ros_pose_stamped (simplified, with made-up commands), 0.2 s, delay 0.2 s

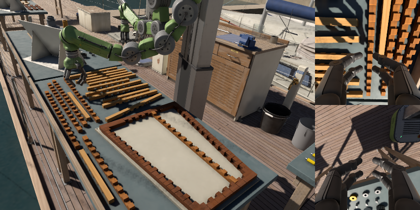R 218 -601 87, 0 0 -100, 0 100 0, 23, tips 18 -19 146, 18 19 146, -18 19 146, -18 -19 146. L 592 40 67, -1 1 -100, 95 32 -1, 22, tips 18 19 146, 18 -19 146, -18 -19 146, -18 20 146. Base. Camera 531 1203 633, -28 -80 -52, -95 29 7
right_pose: {position: {x: 0.2181, y: -0.6009, z: 0.0874}, orientation: {x: 0.000, y: 1.000, z: 0.000, w: 0.000}}
right_gripper: {position: 0.0227}
right_thumb: {thumb_x: 0.0184, thumb_y: -0.0193, thumb_z: 0.1464}
right_index: {index_x: 0.0184, index_y: 0.0195, index_z: 0.1465}
right_middle: {middle_x: -0.0184, middle_y: 0.0195, middle_z: 0.1465}
right_ring: {ring_x: -0.0184, ring_y: -0.0195, ring_z: 0.1465}
left_pose: {position: {x: 0.5923, y: 0.0401, z: 0.0670}, orientation: {x: -0.583, y: -0.813, z: -0.001, w: 0.009}}
left_gripper: {position: 0.0223}
left_thumb: {thumb_x: 0.0185, thumb_y: 0.0188, thumb_z: 0.1460}
left_index: {index_x: 0.0184, index_y: -0.0195, index_z: 0.1464}
left_middle: {middle_x: -0.0184, middle_y: -0.0192, middle_z: 0.1462}
left_ring: {ring_x: -0.0184, ring_y: 0.0196, ring_z: 0.1461}
base: {forward: 0.0000, left: 0.0000, turn_left: 0.000}

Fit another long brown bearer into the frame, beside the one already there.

right_pose: {position: {x: 0.2182, y: -0.6011, z: 0.0872}, orientation: {x: 0.000, y: 1.000, z: 0.000, w: 0.000}}
right_gripper: {position: 0.0226}
right_thumb: {thumb_x: 0.0184, thumb_y: -0.0195, thumb_z: 0.1472}
right_index: {index_x: 0.0184, index_y: 0.0190, index_z: 0.1469}
right_middle: {middle_x: -0.0184, middle_y: 0.0190, middle_z: 0.1469}
right_ring: {ring_x: -0.0184, ring_y: -0.0190, ring_z: 0.1469}
left_pose: {position: {x: 0.6182, y: -0.0099, z: 0.0624}, orientation: {x: -0.582, y: -0.813, z: -0.001, w: 0.003}}
left_gripper: {position: 0.0222}
left_thumb: {thumb_x: 0.0185, thumb_y: 0.0181, thumb_z: 0.1459}
left_index: {index_x: 0.0184, index_y: -0.0195, index_z: 0.1463}
left_middle: {middle_x: -0.0184, middle_y: -0.0186, middle_z: 0.1461}
base: {forward: -0.0001, left: -0.0001, turn_left: 0.000}
